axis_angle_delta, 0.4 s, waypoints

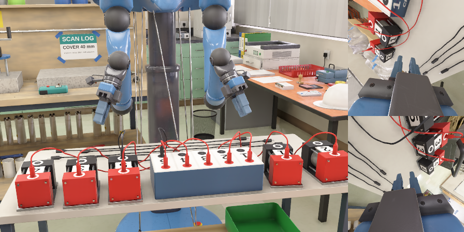R 511 -298 1005, 42 -35 -84, 83 -22 51, 22. L 509 224 1005, 47 30 -83, -82 -21 -54, 22. Base. Camera 1793 -228 1399, -95 14 -29, 15 99 -1

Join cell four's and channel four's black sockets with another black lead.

right position: -3.8 -1.3 -4.0; rotation: -0.78 0.59 0.22 23.8
left position: -3.9 8.7 -3.7; rotation: 0.80 0.59 -0.11 25.1
base: 0.0 0.0 0.0
